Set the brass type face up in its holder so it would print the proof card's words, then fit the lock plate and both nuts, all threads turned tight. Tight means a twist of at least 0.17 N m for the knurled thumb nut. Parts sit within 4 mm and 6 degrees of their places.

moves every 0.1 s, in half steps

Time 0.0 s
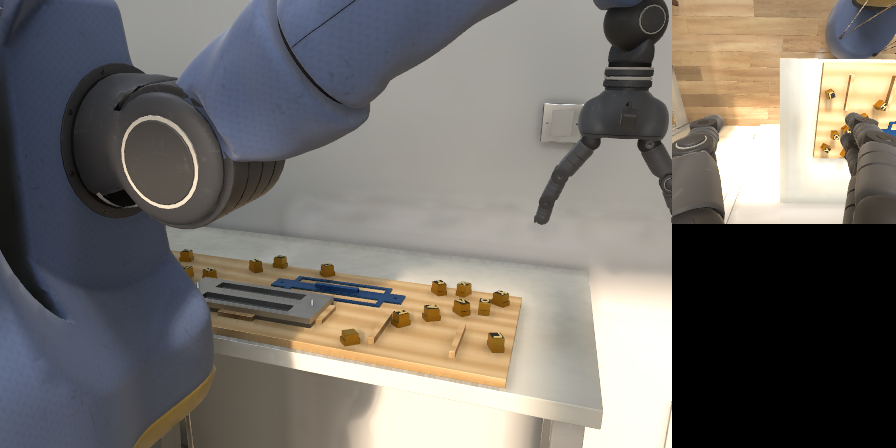C515 R597556451500600500408500539152t500408677i515590678m485590678e573445346

R497496499
B497503499
B488510498
B477519496
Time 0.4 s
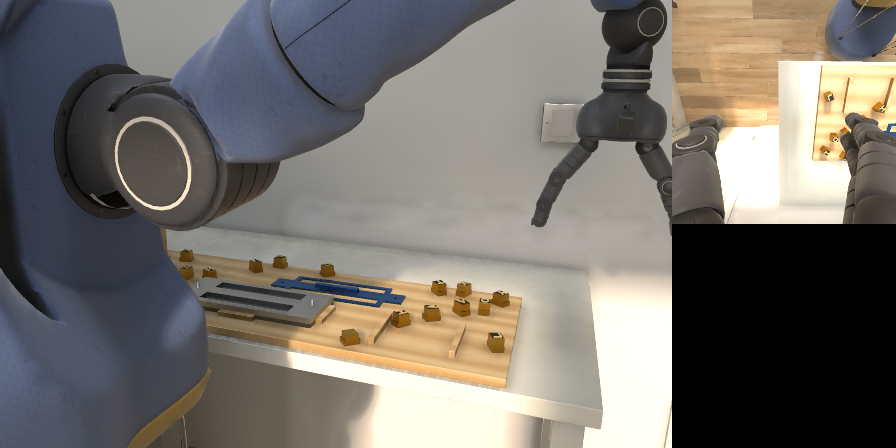C515 R594557449499600499408499540152t500408677i515590678m485590678e570445344

B467527495
B460533493
B456537492
B455538492
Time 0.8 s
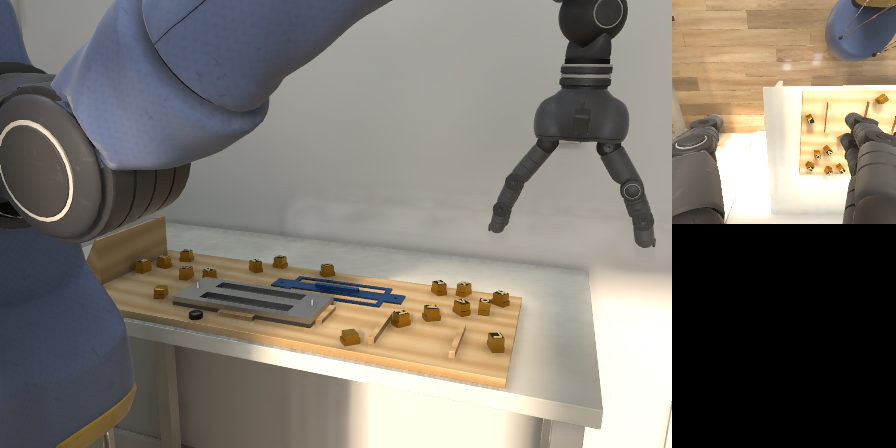C515 R574556434500600500409500542152t500408677i515590678m485590678e550444332

B457536492
B462531493
B471524495
R500500500 B482515497
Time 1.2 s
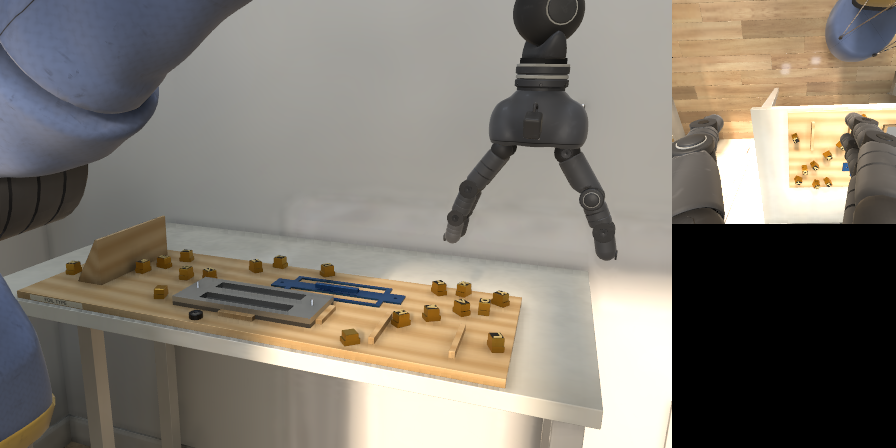C515 R558556423500600500410500543152t500408677i515590678m485590678e531445321

hold
hold
hold
hold
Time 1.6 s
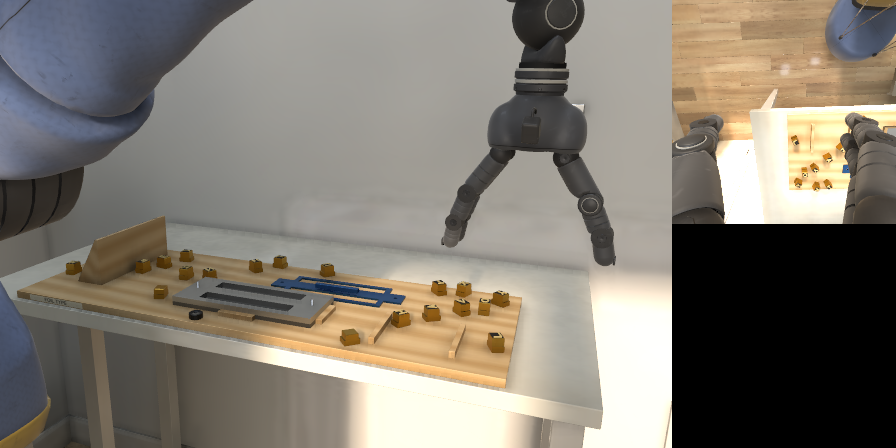C515 R558557423499600500410499543152t500408677i515590678m485590678e528445319

hold
hold
hold
hold
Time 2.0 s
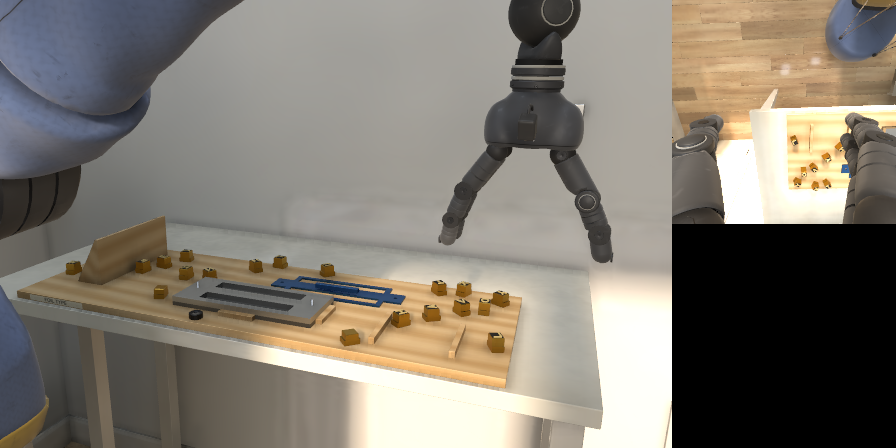C515 R557556422500600500410500543152t500408677i515590678m485590678e528445319

hold
hold
Rt500501500i500499500m500499500e497494502
Rt500510500i500490500m500490500e491486505
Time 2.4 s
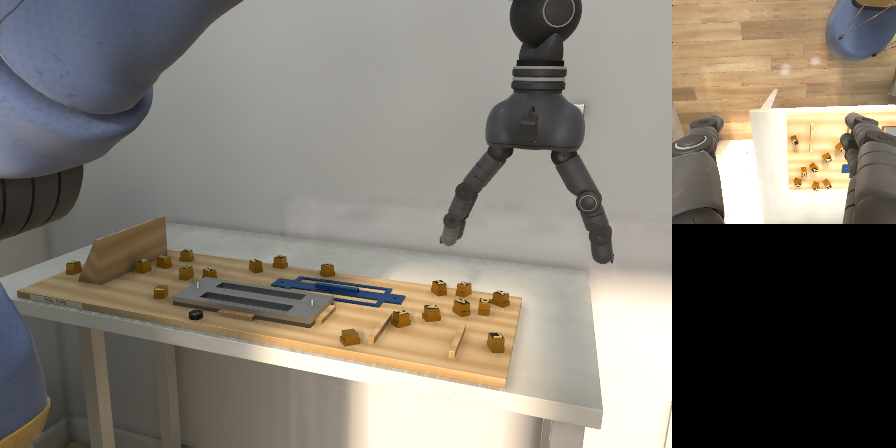C515 R558556422500600500410500543152t500409677i515589678m485589678e528444319

R497496499500502500500t500512500i500488500m500488500
Rt500510499i500489499m500489499
Rt500508499i500490499m500490499
Rt500507500i500489500m500489500
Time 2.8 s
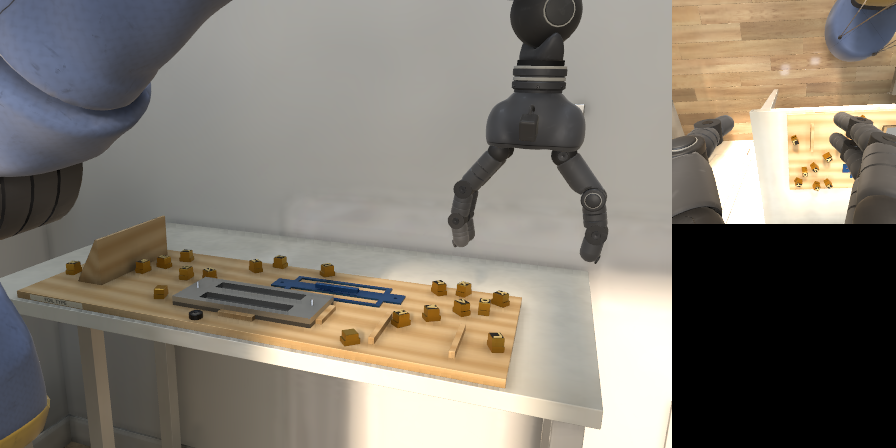C515 R558556422499600500410500544126t500424676i515573678m485573678e527442320

Rt500506500i500488500m500488500
Rt500506500i500488500m500488500
R495496499t500507500i500488500m500488500
R492494498t500508500i500488500m500488500
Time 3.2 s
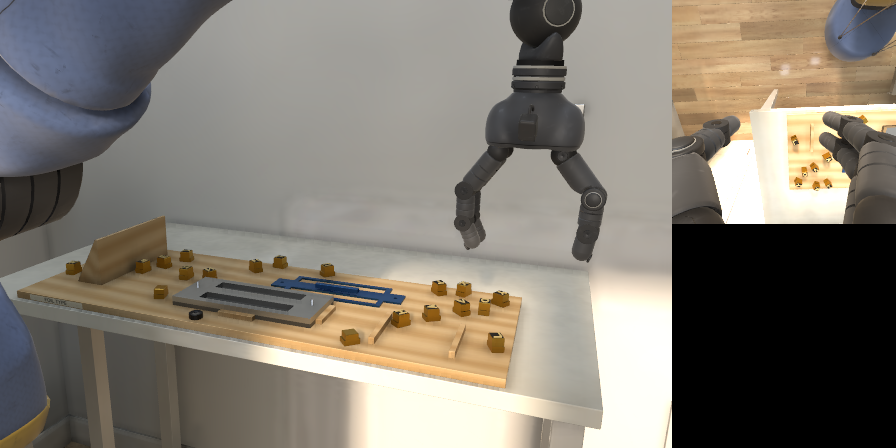C515 R557556422499600500410500544103t500432677i515558678m485558678e527442320

Rt500509500i500488500m500488500
Rt500509500i500488500m500488500
Rt500509500i500488500m500488500
R497496499t500510500i500488500m500488500
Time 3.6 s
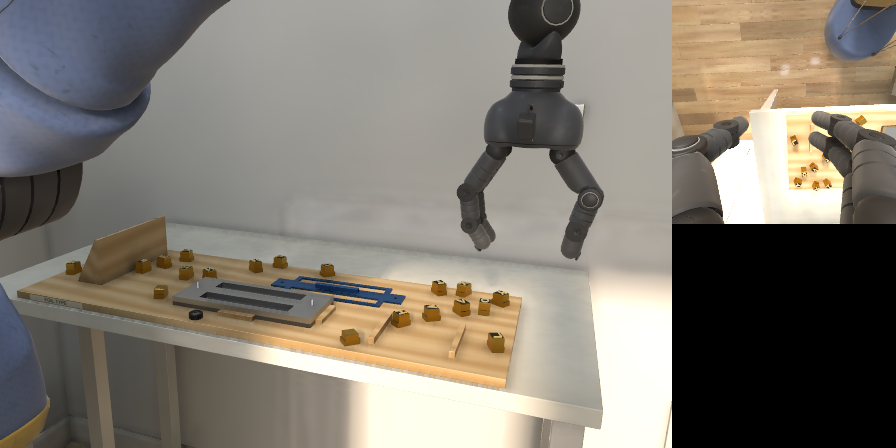C515 R557556422499600500410500544081t500442677i515545678m485545678e527442319

Rt500510500i500488500m500488500
Rt500511500i500488500m500488500
Rt500512500i500489500m500489500
Rt500512500i500495500m500495500
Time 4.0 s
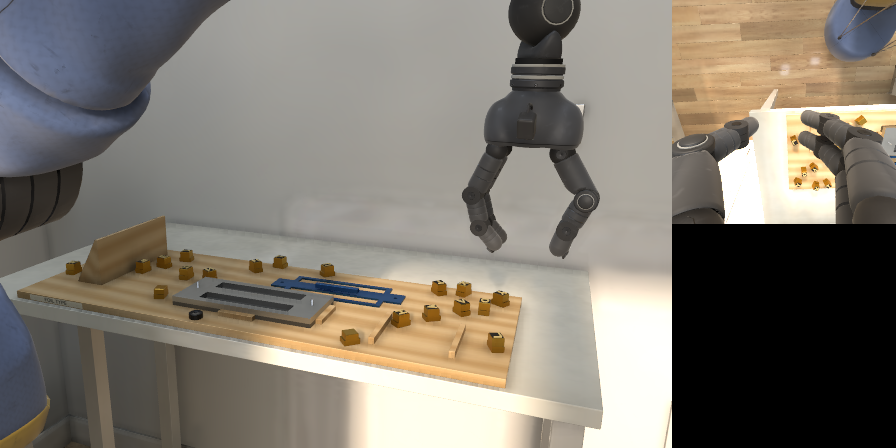C515 R557556422499600500410500544050t500457677i515529678m485529678e527442319

R497498499t500512500i500496500m500496500
R496500498503500501500t500512500
R496500498t500502499i500497499m500497499
R498500497t500508497i500492498m500492498
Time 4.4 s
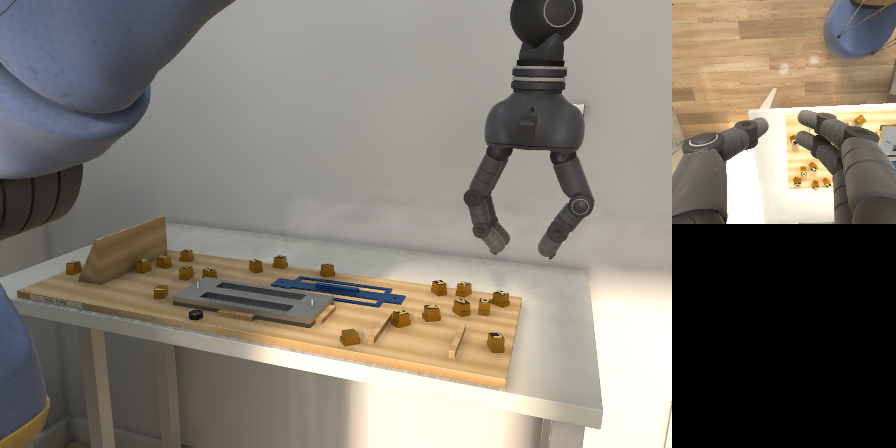C515 R557556422499600501410499544036t500468676i515526678m485526678e527443318

R496500498503502501500t500503500i500499500m500499500
R496502498504502502500t500509498i500496499m500496499
R498504497t500500501i500503501m500503501
R498504497504500502500t500499501i500503501m500503501
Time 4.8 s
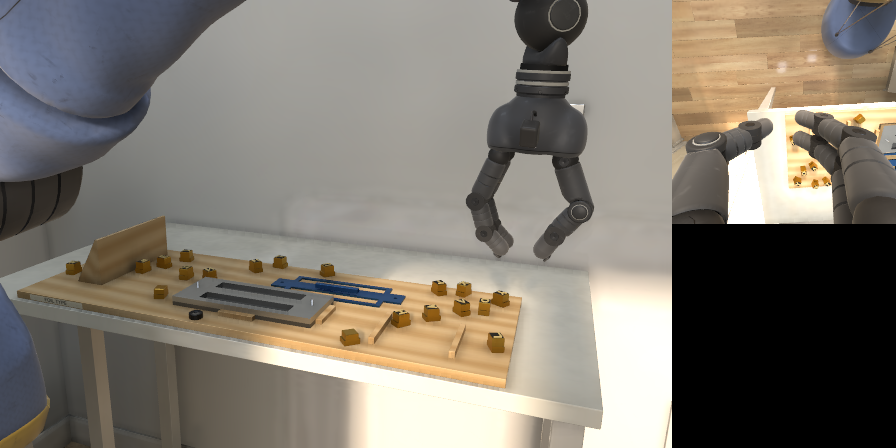C515 R557558422498600503411497545028t500473675i515524677m485524677e528445316

R496506498504502502500
R495506496505502504500
R495506499506502503500
R495506499506502503500e512536477
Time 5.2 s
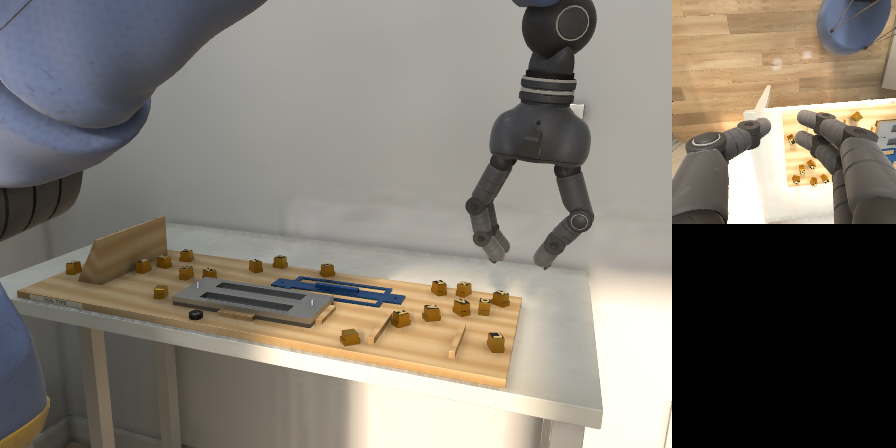C515 R557559421495600506411493546032t500472676i515526678m485526678e529450312

R495508499506500503500
R495510499506500503500
R493510500505502504500e515536482
R492510502505502504500e517542481
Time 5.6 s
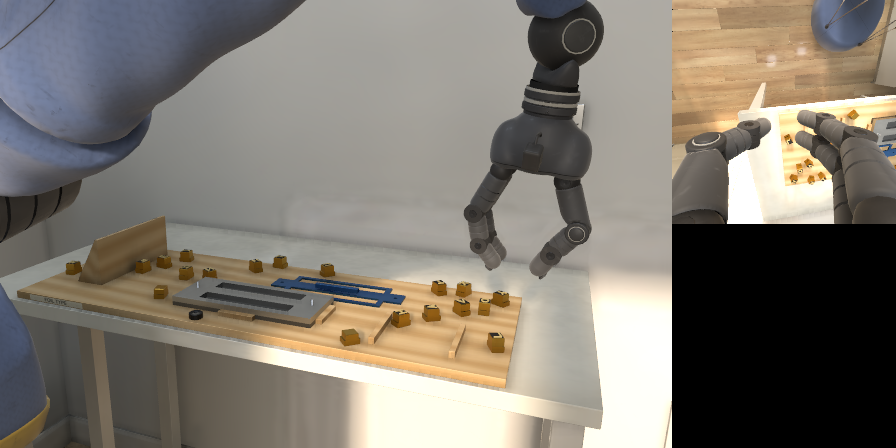C515 R556562421492599511412487546032t500472676i515526678m485526678e531457308

R493512504507502505500
R491514505507500505500
R490514506507500505500e515544482
R489514509507500505500e517552481
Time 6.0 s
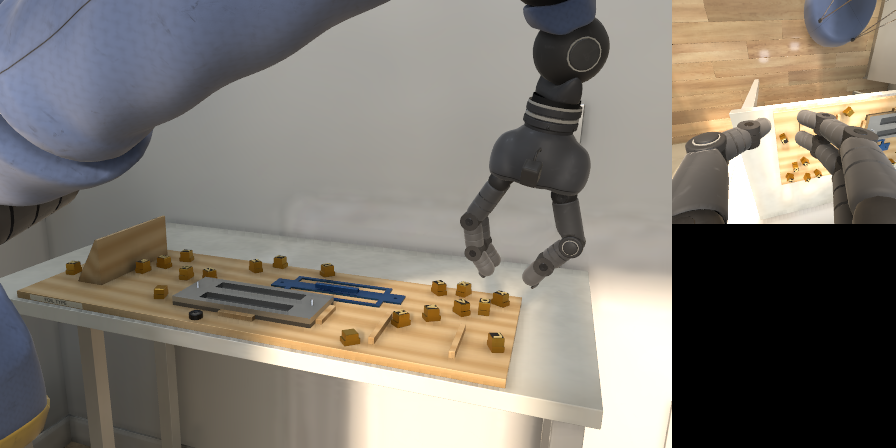C515 R554566423488598517413482546032t500472676i515526678m485526678e533465304

R489514509508500507500e517554481
R486514512508500507500e516552484
R486514515508500507500e515550487
R483516519508498507500e516554488
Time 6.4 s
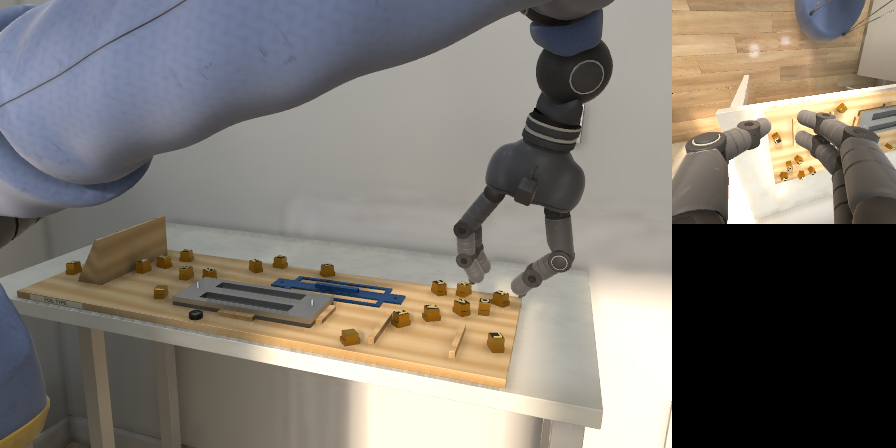C515 R552569426483596523414474544032t500472676i515526678m485526678e537475300

R482516522510498506500e516556491
R481516523510498506500e516556491
R477514525509498508500e518558495
R476514527509498508500e518558499
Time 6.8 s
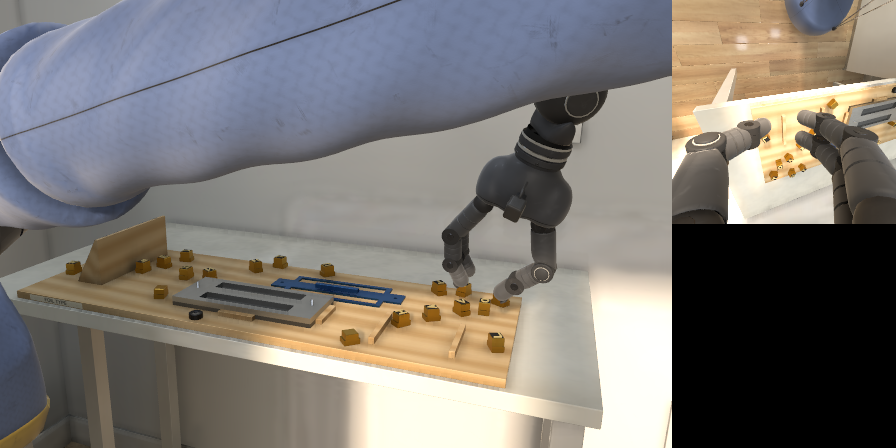C515 R548573431478593529415467541032t500472676i515526678m485526678e540487299

R475514533508496507500e520560502
R474512536510496506500e517556506
R471512538511496507500e516554512
R470510540511494507500e517554513
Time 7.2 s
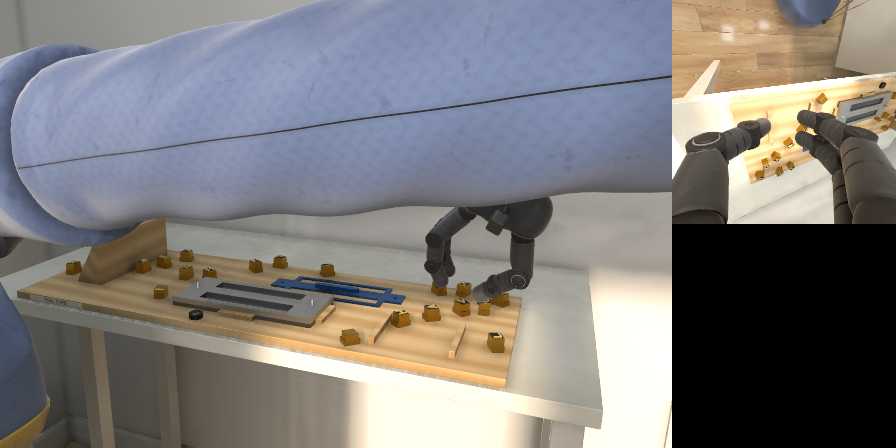C515 R543576438473590534416460536032t500472676i515526678m485526678e544500301

R467508542510494506500e517552518
R464506546510494506500e517548518
R462504547511492507500e517550525
R461502548511492507500e516550528
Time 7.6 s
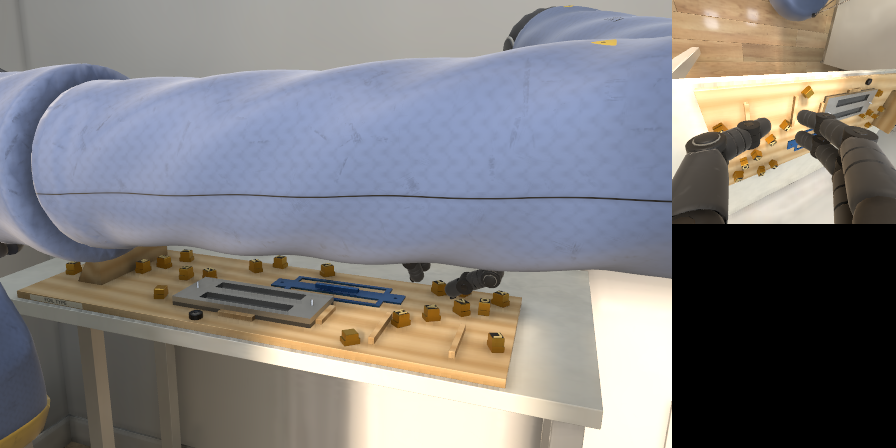C515 R535578449465585540416453528032t500472676i515526678m485526678e549512306

R459500549508492507500
R457500550508492507500
R455500551508492507500
R454496549507492505500
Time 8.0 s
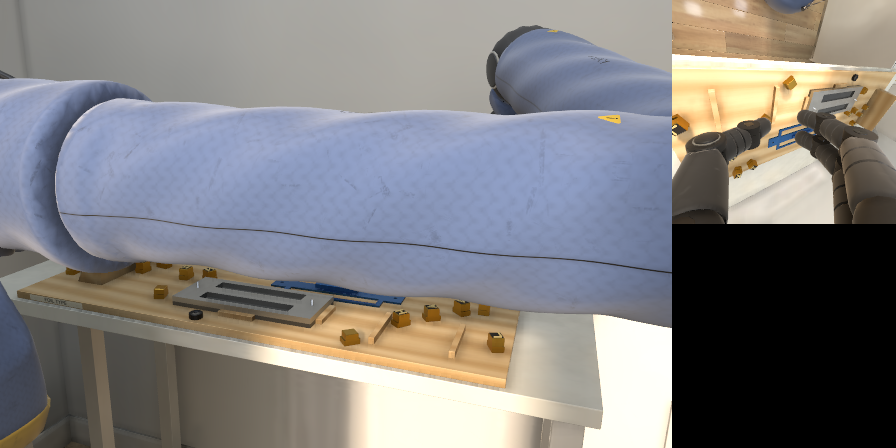C515 R528579459460581542417448521032t500472676i515526678m485526678e553522314

R452496546506494506500e516532537
R451496544504494507500e515524538
R450496542503494505500e514520540
R450496542503494505500e512522541
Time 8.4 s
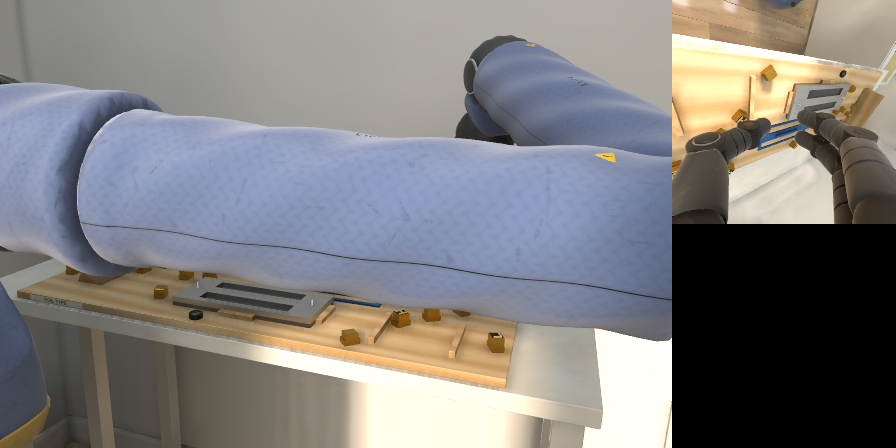C515 R516578470454578542419444515032t500472676i515526678m485526678e557529324

R450496538501494506500e512518541
R453496534499494505500e511510542
R452496532498496504500e513506546
R451496531496496505500e510506545
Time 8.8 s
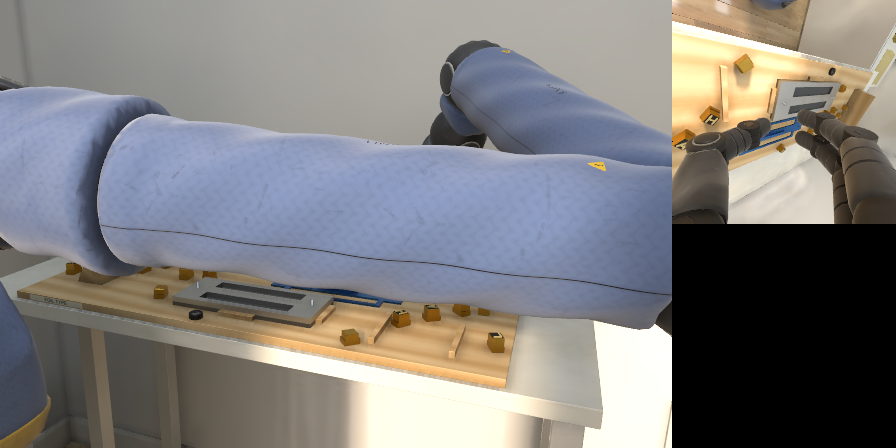C515 R507578477450577540420441513032t500472676i515526678m485526678e560532335

R450496529496496505500e510504545
R451496528498496504500e512496544
R450494526497496502500e510494545
R449492524496494500500e507494549
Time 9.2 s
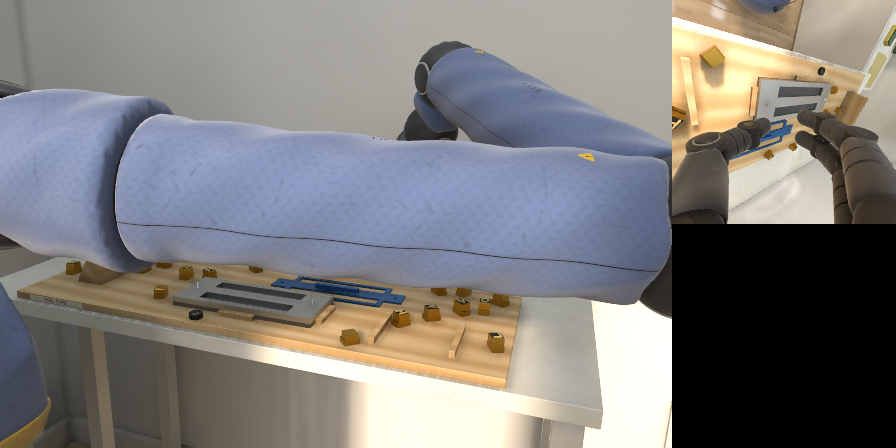C515 R496578483446577535421440512032t500472676i515526678m485526678e562532346

R451494523494494501500e506494550
R454494524494496501500e507486549
R455492521495496499500e506480547
R457490518495496499500e504482544
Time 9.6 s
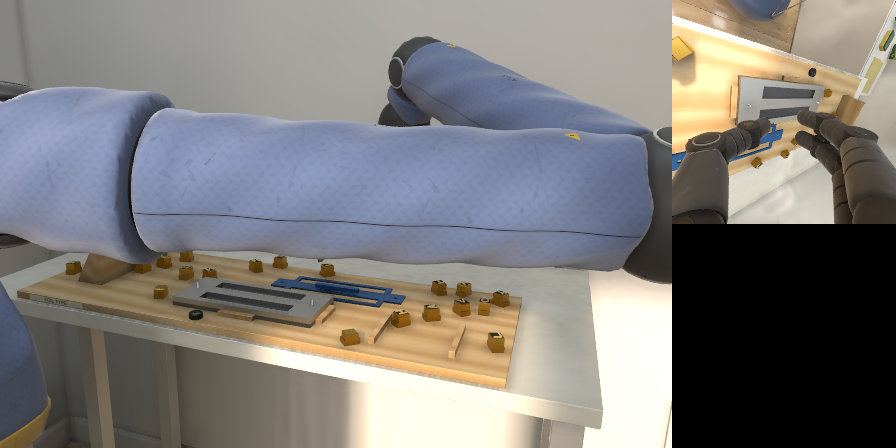C515 R487577488445578530421440512032t500472676i515526678m485526678e563529357

R457490518494496497500e505476548
R459494517494496497500e501476546
R461490516494496497500e503474545
R463490512493498495500e500474544
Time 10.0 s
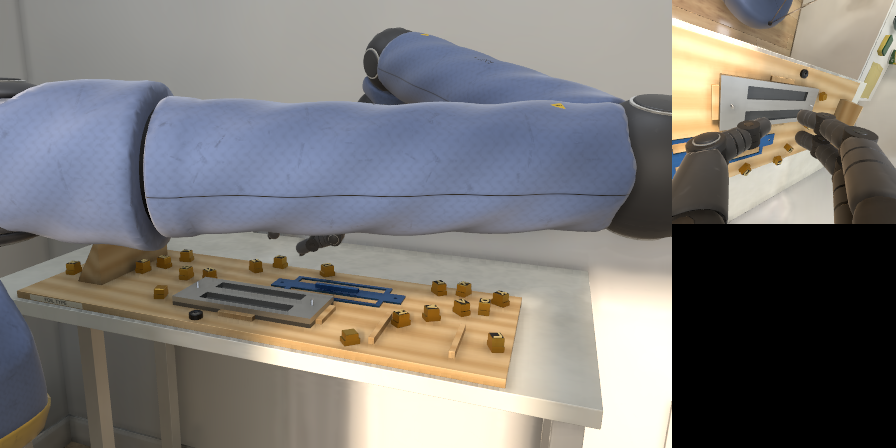C515 R479576492446581524419442513032t500472676i515526678m485526678e564524368

R466492508494498494500e498468540
R467494507494498494500e497464539
R470494508493498492500e496462537
R472498507492498493500e492464539
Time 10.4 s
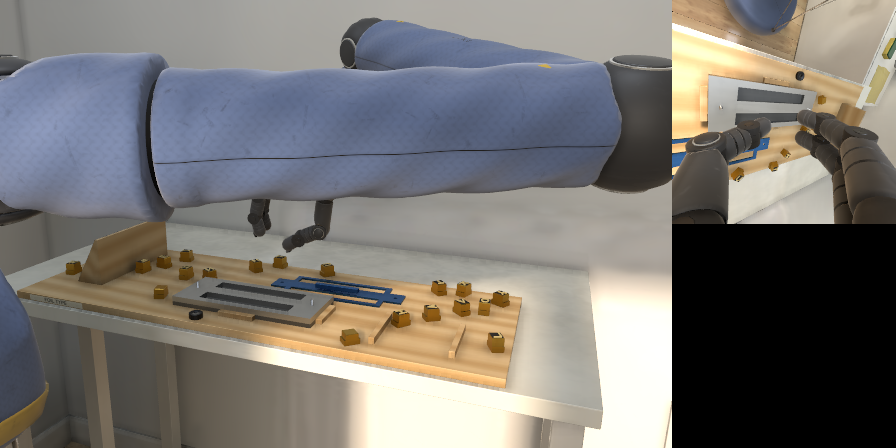C515 R473576493450584519416447514032t500472676i515526678m485526678e563516378

R477494504492500493500e492462530
R479488503492500491500e493458532
R479490500492500491500e494456529
R482494501492500491500e493456527
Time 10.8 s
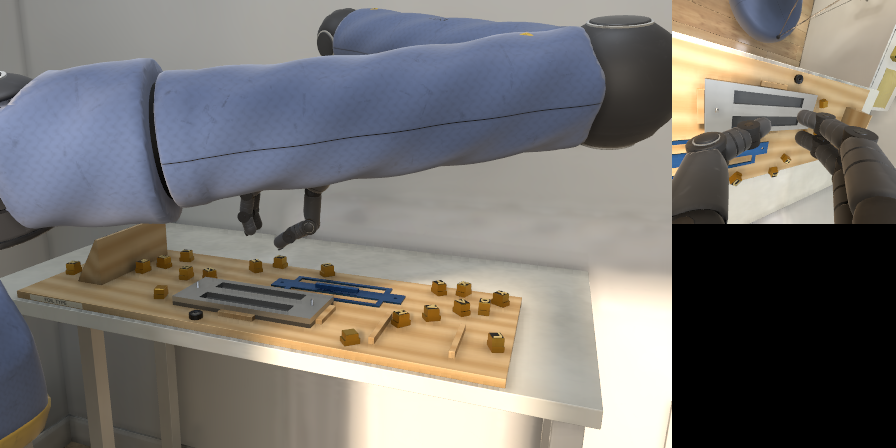C515 R469574494455588514413453517032t500472676i515526678m485526678e561507386

R487494501492502491500e490458527
R488494500494502490500e488454523
R490494499494502490500e489456520
R492494498494502490500e487458521
